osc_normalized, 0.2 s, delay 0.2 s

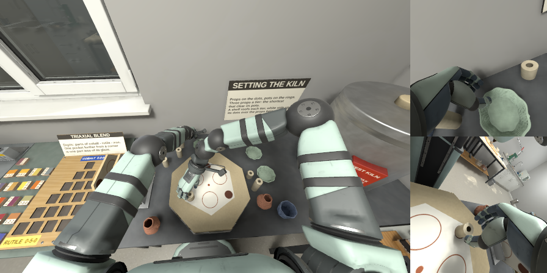R 330 38 144, 0 1 -100, -68 73 0, 39, tips 12 13 104, 18 65 105, 3 65 105, -10 60 102. L 693 5 53, 6 -37 -92, -97 -24 3, 30, tips 12 -18 104, 18 -60 105, 3 -61 105, -10 -61 102. Base. Head -4 49. Camera 134 -5 698, 66 -5 -75, -7 -100 0

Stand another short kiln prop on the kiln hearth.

[0.104, -0.289, -0.014, -0.007, 0.067, -0.374, -0.53, 0.000, 0.000, 0.000, 0.000, 0.008, -0.002, 0.000, 0.007, -0.002, 0.000, 0.008, 0.001, 0.000, -0.003, 0.000, 0.000, 0.000, 0.000, 0.25, 0.000, 0.000, 0.000, 0.000, 0.000, 0.000, 0.000, 0.000, 0.000, 0.000, 0.000, 0.000, 0.000, 0.000, 0.000, 0.000, 0.000]
